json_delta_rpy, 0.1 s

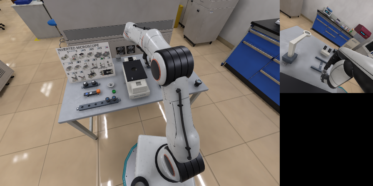R 691 135 917, 2 -1 -100, 21 -98 1, 9, tips 22 45 176, 22 85 178, 9 65 89, -14 61 79, -31 59 72. Base. Camera 16 164 1434, 59 5 -80, 9 -100 0

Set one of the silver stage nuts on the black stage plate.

{"arm": {"position": {"x": -20.6, "y": 19.9, "z": 3.5}, "rotation": {"roll": -0.1, "pitch": 0.0, "yaw": -2.0}, "grip": 0.00}}
